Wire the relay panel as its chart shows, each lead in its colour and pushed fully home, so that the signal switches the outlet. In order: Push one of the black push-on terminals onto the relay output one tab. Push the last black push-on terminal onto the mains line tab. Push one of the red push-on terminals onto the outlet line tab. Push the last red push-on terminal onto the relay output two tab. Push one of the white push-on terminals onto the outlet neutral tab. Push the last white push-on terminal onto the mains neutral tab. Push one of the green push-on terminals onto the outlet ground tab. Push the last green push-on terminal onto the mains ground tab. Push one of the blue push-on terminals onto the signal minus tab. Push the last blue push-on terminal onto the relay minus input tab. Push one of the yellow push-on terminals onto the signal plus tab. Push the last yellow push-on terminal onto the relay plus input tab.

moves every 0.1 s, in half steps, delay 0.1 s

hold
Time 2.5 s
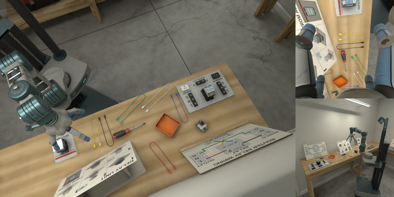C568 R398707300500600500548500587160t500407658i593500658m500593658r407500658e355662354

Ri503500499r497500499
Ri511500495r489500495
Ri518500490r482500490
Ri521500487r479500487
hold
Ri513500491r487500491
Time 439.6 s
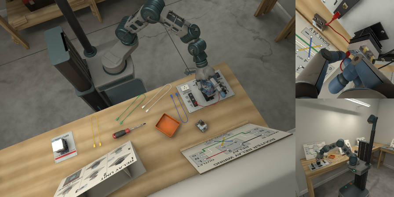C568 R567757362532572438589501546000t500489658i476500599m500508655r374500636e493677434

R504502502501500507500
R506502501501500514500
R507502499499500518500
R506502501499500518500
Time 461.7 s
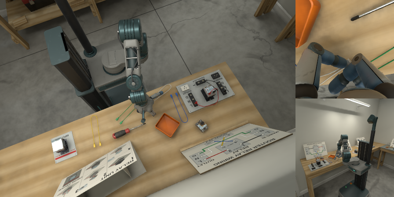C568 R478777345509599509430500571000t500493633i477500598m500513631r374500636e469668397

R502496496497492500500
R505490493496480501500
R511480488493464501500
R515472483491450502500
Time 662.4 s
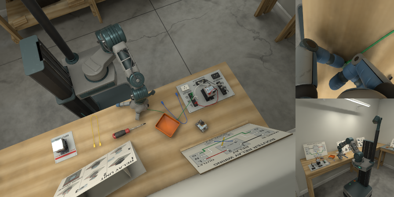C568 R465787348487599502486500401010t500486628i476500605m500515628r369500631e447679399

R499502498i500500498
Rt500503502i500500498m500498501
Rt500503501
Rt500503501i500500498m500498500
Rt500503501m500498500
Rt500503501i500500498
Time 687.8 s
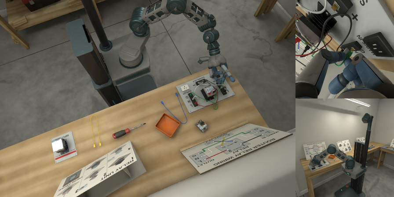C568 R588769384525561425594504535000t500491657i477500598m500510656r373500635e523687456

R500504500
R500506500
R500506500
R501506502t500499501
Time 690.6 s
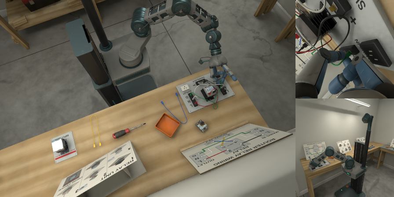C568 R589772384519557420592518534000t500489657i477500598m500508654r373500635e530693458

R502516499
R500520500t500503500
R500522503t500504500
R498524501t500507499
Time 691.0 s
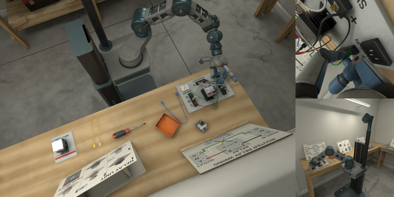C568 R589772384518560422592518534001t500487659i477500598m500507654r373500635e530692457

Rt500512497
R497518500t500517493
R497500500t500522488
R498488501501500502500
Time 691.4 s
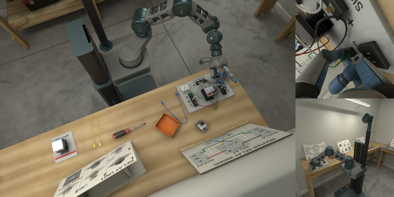C568 R589774384517560422592519535003t500486661i477500598m500508655r373500635e530693457

R500488500
hold
hold
hold
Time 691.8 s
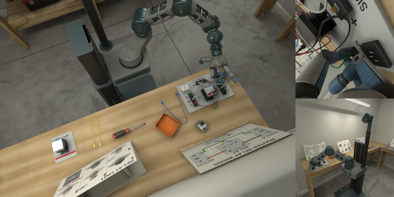C568 R589773384517561422592519535003t500490659i477500598m500512657r373500635e530691456

hold
R502498503
R500498503
R500498503
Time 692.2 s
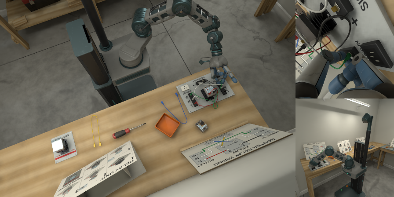C568 R589773383517561422592519535002t500491658i477500598m500512657r373500635e530691456

hold
hold
Rt500491499m500506500
Rt500491499
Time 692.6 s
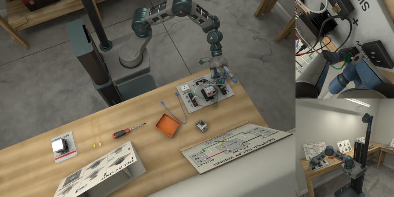C568 R589773383517561422592519535002t500492657i477500598m500513657r373500635e530691456

Rt500491499m500506500
Rt500490499m500507500
Rt500493501m500503500
Rt500497501
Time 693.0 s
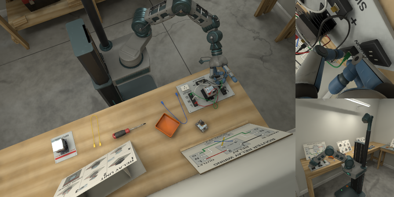C568 R589773384517561422592519535020t500481656i477500598m500520657r373500635e530691457

hold
Rt500502501
Rm500500501
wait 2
R500500500502498496500
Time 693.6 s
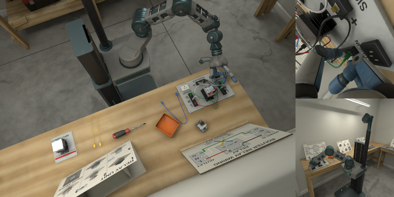C568 R589773384517561422592519535021t500480658i477500598m500520658r373500635e530691456

R498498501505496491500
R496496501510494484500
R496494501514494479500
R496496501512494483500
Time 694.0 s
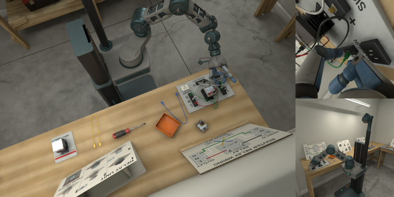C568 R588772384524563426592510538021t500480658i477500598m500520658r373500635e526689456

R497496502508494488500
R500498503505498493500
hold
hold
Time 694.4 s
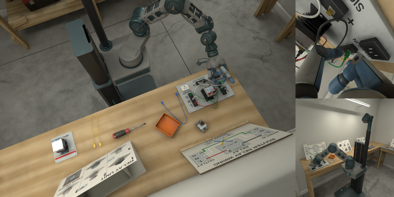C568 R588772385531564430591500541021t500480658i477500598m500520658r373500635e521685454

hold
hold
Rt500510499m500489496
hold
Rm500489496
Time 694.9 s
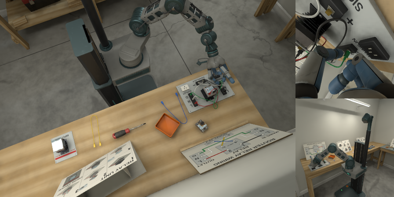C568 R588772385531564430591500541012t500485658i477500598m500516656r373500635e521685454

Rt500505499m500490496
Rt500507499m500490496
Rt500509498m500490496
Rt500512497m500490496
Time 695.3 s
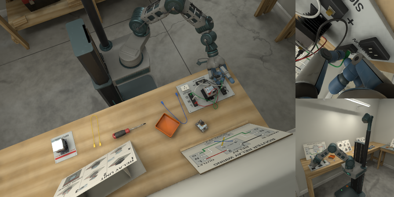C568 R588771385531564430591500541003t500488659i477500598m500510655r373500635e521685454

Rt500513494
Rt500514492m500490495
Rt500511492
hold
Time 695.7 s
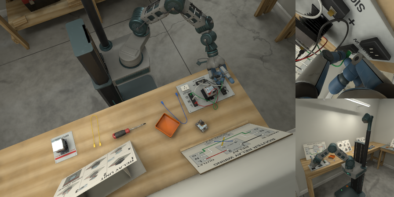C568 R588771384531564430591501540001t500491659i477500598m500510656r373500635e521684454

hold
R501504502
R501506502
R501510502
R501514502e498510501
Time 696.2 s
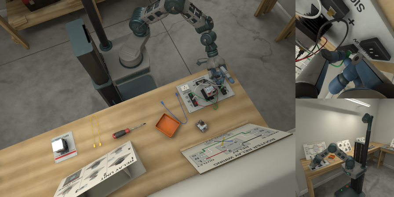C568 R588771384531564430591500541001t500490658i477500598m500510656r373500635e521685454

R501516502
R500518503
R501522502t500501500
R501524502
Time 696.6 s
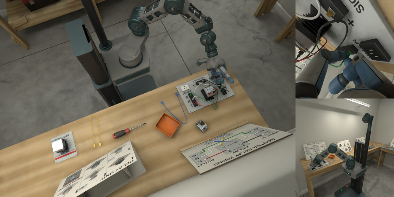C568 R588772384531563429591500541001t500490658i477500598m500510656r373500635e521686454

Rt500503499
Rt500508496
R497508500t500513493
R497500500t500517490
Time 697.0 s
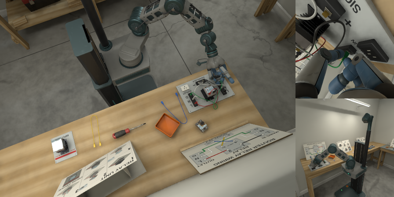C568 R588773385532563429591500541003t500486660i477500598m500508654r373500635e521686454

R499500498
hold
hold
hold
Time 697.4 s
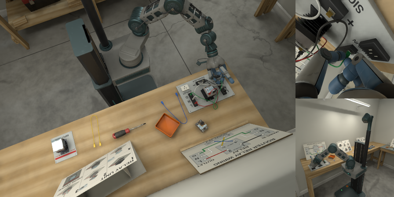C568 R588772384531564430591500541001t500490657i477500598m500510656r373500635e521685454

R500500500
R500496500
R500496500
hold
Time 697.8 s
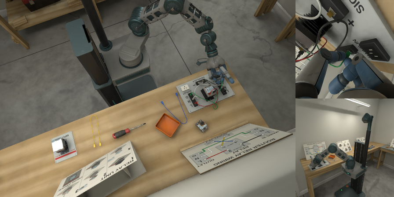C568 R588772384531564430591500541001t500490657i477500598m500510656r373500635e520685454

R500500500t500500501
Rt500500502
R500502500
Rt500504500
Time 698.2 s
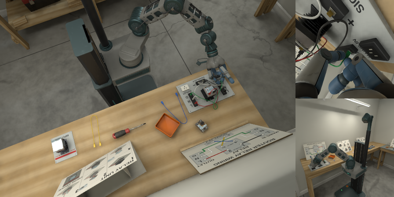C568 R588772385531564430591500541002t500488659i477500598m500509656r373500635e520685454

Rt500507497
Rt500509495
hold
Rt500491499m500506500
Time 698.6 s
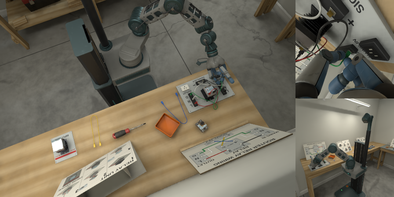C568 R588772385531564430591500541001t500489659i477500598m500509656r373500635e520685454

Rt500491499m500506500
Rt500491499m500506500
Rt500490501m500506500
Rt500496501m500503501
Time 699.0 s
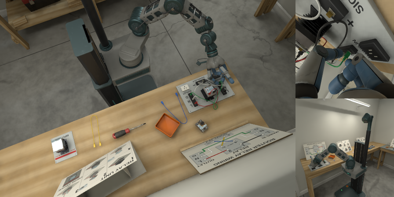C568 R588772384531564430591500541015t500480658i477500598m500515656r373500635e520685454

Rt500500501m500501501
Rt500503499
Rt500503499m500499501
hold
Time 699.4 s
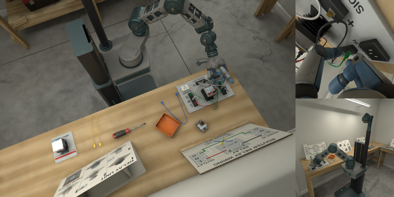C568 R588772384531564430591500541018t500479658i477500598m500517657r373500635e520685454

hold
R500498503t500489491i542500556m500515489r503500503
R498494504t500487476i621500557m500517470
R496488508t500489472i645500530r502500502
R493482513t500496479m500506479
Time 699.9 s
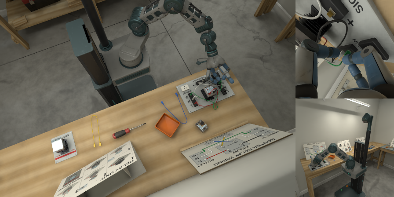C568 R588770385531564430591500541038t500470643i526500658m500528641r376500638e520685454

R486492527t500505490m500496492
R484488541t500509497m500491498
R480468555t500512499m500488499
R482448561t500503499m500498499
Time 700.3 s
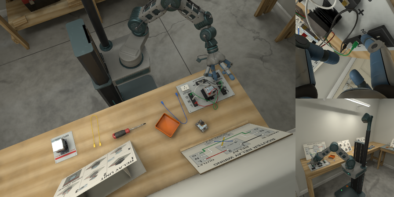C568 R586760388532562428592499540028t500477628i573500665m500524628r376500638e514679458

R485434542508496507500t500504497i547500477m500493495r504500504
R491420517507498505500t500508493i511500492m500488490r506500505
R489424509514496512500t500511491i495500504m500483486r507500506
R494442505522492518500t500501503i506500495m500501504r498500498
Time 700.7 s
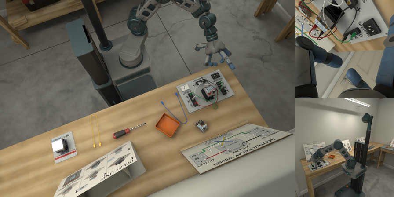C568 R583747395531567433591501542014t500483624i617500644m500515622r380500641e507673461

R501464494533486525500t500500501i504500497m500500504r499500499
R501478492539482530500t500497505i508500493m500507510r495500495
R503486490545480531500
R504490492546478529500
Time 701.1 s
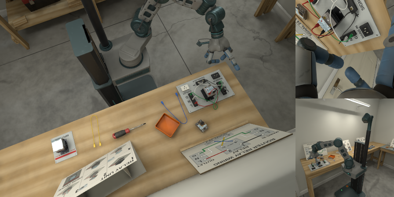C568 R582740395523585453585506552012t500484626i622500640m500515625r378500640e505669456

R504492492546478525500r499500499
R501492492543478522500r500500501e540514432
R499492493534482517500e532518444
R499496493522488511500r499500500
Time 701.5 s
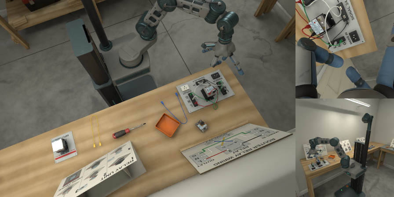C568 R583739395511598484575502566015t500483627i624500638m500517627r376500638e513670444

R500498497511496504500
hold
R499500498503500500500
hold
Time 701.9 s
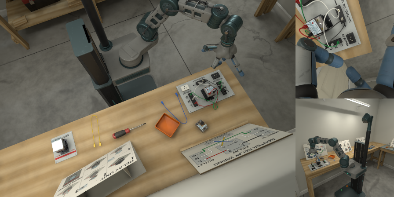C568 R582739394508599491573500568015t500483627i624500638m500517627r376500638e516672439

hold
Ri491500507r496500495
Ri486500511
Ri486500511
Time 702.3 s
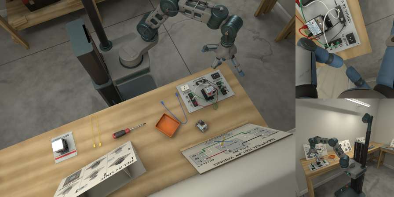C568 R582739394508599492573500568015t500483627i620500641m500517627r374500636e516672438

Ri485500510
Ri485500509
Ri485500508
Ri484500507
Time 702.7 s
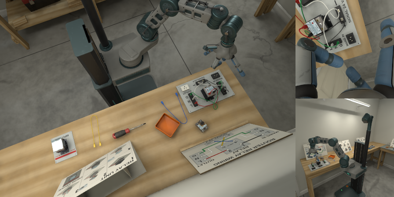C568 R582739394508599492573500568015t500483627i603500653m500517627r371500634e516672438

Ri484500507
Ri484500506
Ri483500505
Ri483500504
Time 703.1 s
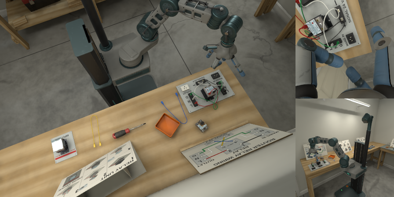C568 R582739394508599492573500568015t500483627i584500661m500517627r371500634e516672438

Ri483500503
Ri483500502
Ri483500502 B498500500
Ri483500501 B490500500
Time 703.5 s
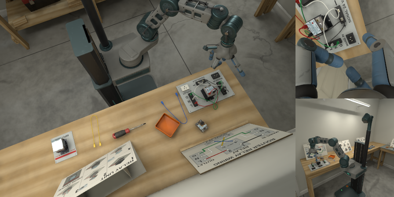C568 R582739394508599492573500568015t500483627i565500665m500517627r371500634e516672438

Ri483500500 B480500500
Ri483500499 B469500500
Ri483500498 B460500500
Ri483500498 B452500500
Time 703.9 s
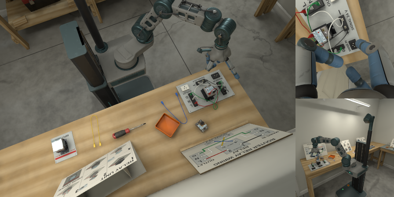C568 R573739390508599492573500568015t500483627i545500665m500517627r371500634e509672435

Ri484500497 B445500500
Ri484500496 B439500500
Ri484500495 B436500501
Ri484500494 B434500501
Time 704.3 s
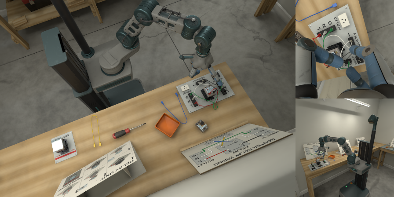C568 R549739381508599492573500568015t500483627i526500662m500517627r371500634e487672426

Ri485500494 B434500500
Ri485500493 B437500500
Ri486500492 B441500500
Ri486500492 B446500500
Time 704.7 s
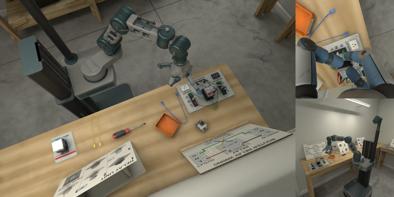C568 R523738370508599492573500569015t500483627i508500655m500517627r371500634e460672415

Ri487500491 B453500500
Ri487500490 B461500500
Ri488500490 B471500500
Ri488500489 B482500500
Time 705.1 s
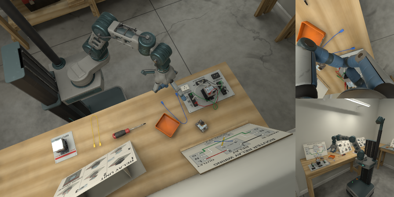C568 R505739363508599492573500569015t500483627i493500644m500517627r371500634e440672408

Ri489500489 B492500500
Ri491500490
Ri493500491
Ri495500492
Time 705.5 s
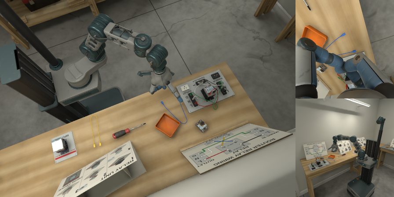C568 R502739362508599492573500569015t500483627i483500635m500517628r371500634e435672406

Ri496500493
Ri497500493
Ri497500494
Ri497500494
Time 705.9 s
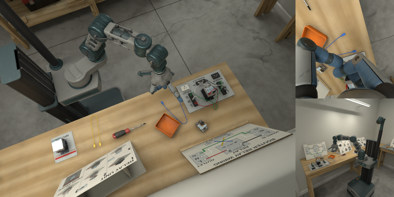C568 R502739362508599492573500569015t500483627i479500627m500517628r371500634e436672406

Ri498500494
Ri498500494
Ri499500495
Rt500509504i499500495m500494501
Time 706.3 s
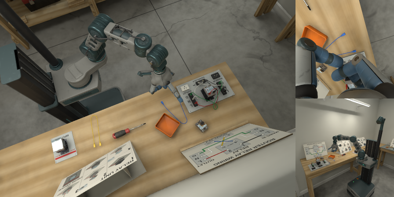C568 R502739362508599492573500569015t500483627i476500621m500517628r371500634e436672406

Ri499500495
Rt500509504i499500495m500494502
Rt500506505i500500495m500494501
Rt500502506i500500495m500494501
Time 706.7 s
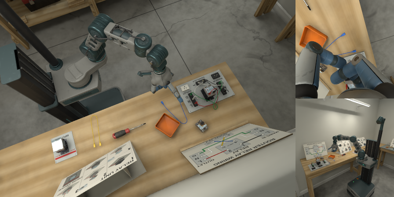C568 R502739362508599492573500569000t500493633i475500614m500511630r371500634e436672406

Rt500499508i500500495m500494501
Rt500496509i500500495m500494501
Rt500495508i500500495m500495501
Rt500494508i500500495m500498502
